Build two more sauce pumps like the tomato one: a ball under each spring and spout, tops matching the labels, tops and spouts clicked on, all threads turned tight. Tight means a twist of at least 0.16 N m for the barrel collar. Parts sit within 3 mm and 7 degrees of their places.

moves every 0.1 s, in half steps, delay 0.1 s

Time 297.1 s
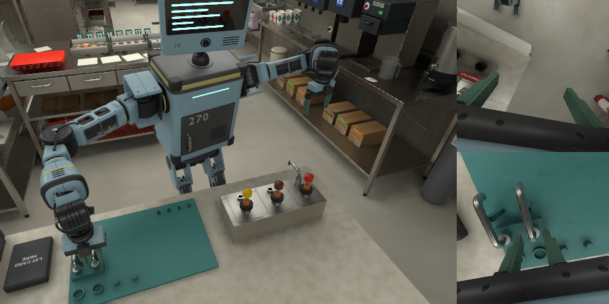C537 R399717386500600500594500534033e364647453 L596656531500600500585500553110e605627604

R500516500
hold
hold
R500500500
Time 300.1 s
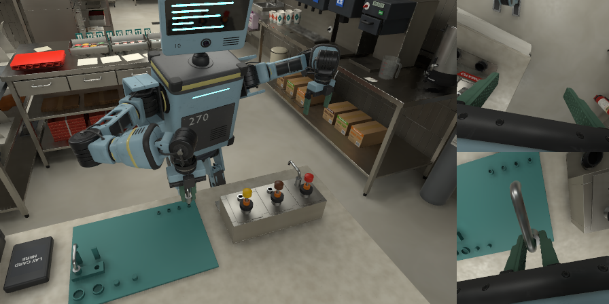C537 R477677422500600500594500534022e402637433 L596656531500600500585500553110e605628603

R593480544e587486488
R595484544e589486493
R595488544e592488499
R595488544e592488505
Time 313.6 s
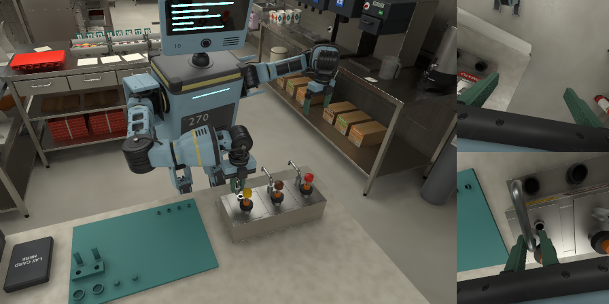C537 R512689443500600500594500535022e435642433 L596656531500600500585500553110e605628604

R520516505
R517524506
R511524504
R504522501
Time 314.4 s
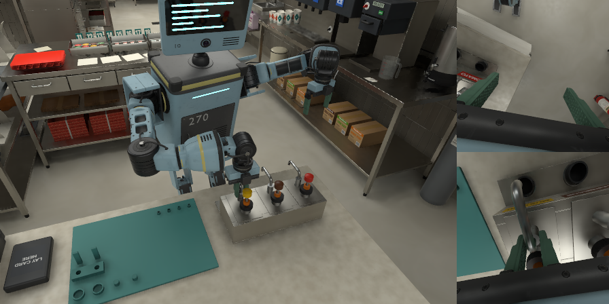C537 R515696444500600500594500535022e439646434 L596656531500600500585500553110e605627604

R500522500
R499522502
R497520501
R497510501
R499498502
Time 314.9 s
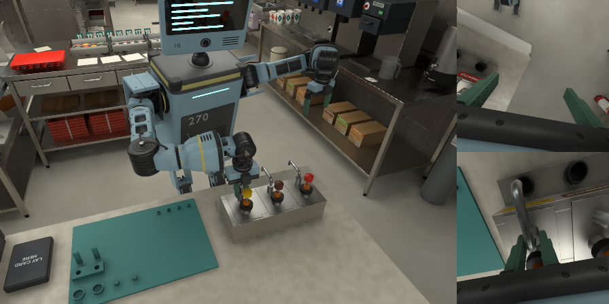C537 R515696443500600499594500535022e438646434 L596656531500600500585500553110e605628603

R499496502
hold
hold
hold
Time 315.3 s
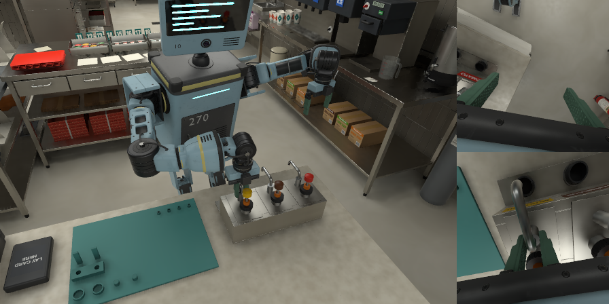C537 R515696443500600500594500535022e438646434 L596656531500600500585500553110e605628603

hold
R500500500500500500500
hold
hold
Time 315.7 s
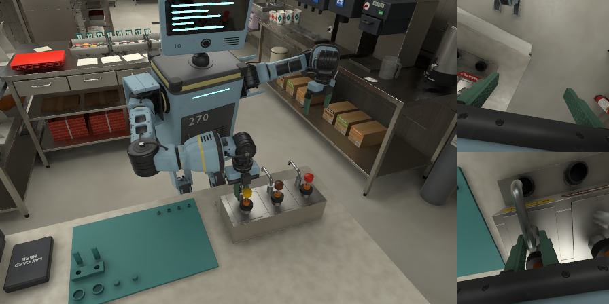C537 R515696444500600500594500535022e438646434 L596656531500600500585500553110e605627604

hold
R500500500500500500528
hold
hold
hold
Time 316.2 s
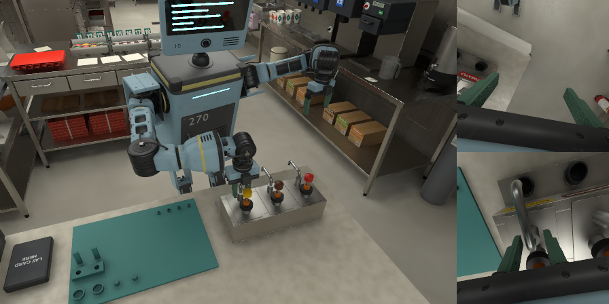C537 R515696444500600500594500535049e438646434 L596656531500600500585500553110e605627604

hold
R500488500
R499470502
R499448502
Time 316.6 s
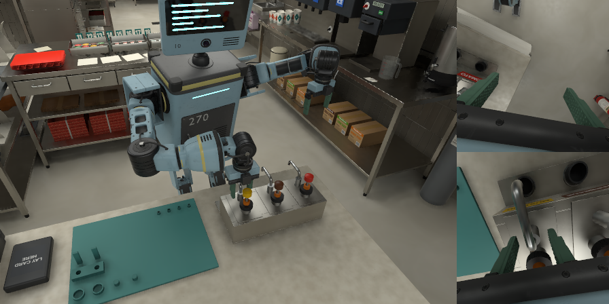C537 R515694444500600500594500535050e439644434 L596656531500600500585500553110e605628604

R500434500
R489430513
R473434533
R462438548e473450497
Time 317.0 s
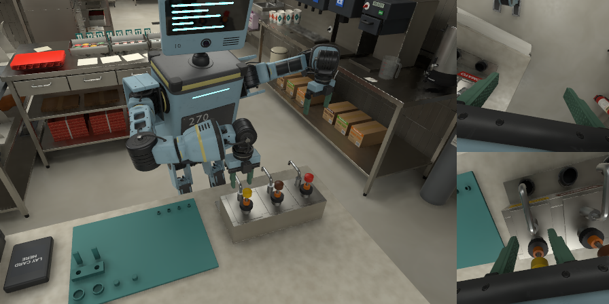C537 R514680446500600500594500535050e437638433 L596656531500600500585500553110e605628604

R457442557e470440500
R457452555e474456501
R462462548
R470476536
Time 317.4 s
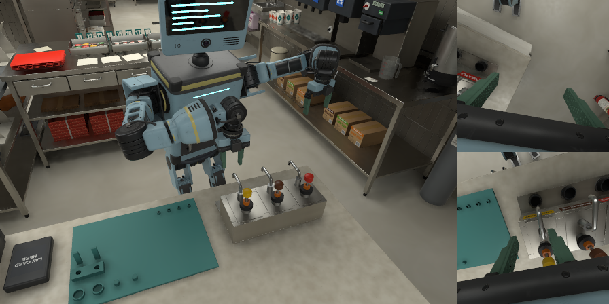C537 R504668457501600499594500535050e432628433 L596656531500600500585500553110e605627604

R481484523
R490494516
R495500509
hold
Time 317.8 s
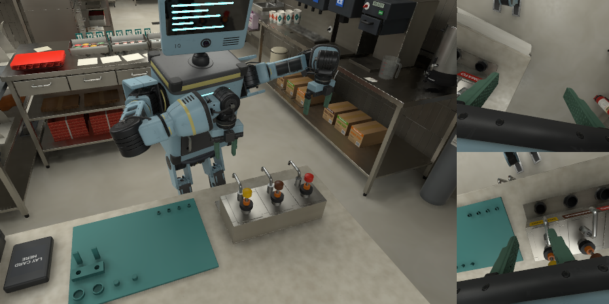C537 R501665462500600499594500534050e430627433 L596656531500600500585500553110e605627604

hold
hold
hold
hold
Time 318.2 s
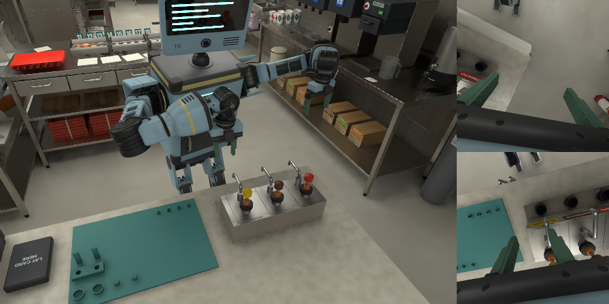C537 R500665462500600500594500534050e430627433 L596656531500600500585500553110e605627604

hold
hold
hold
hold
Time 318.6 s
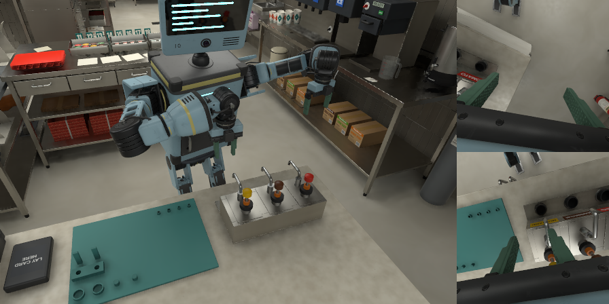C537 R501665462500600500594500535050e430627433 L596656531500600500585500553110e605627604

done
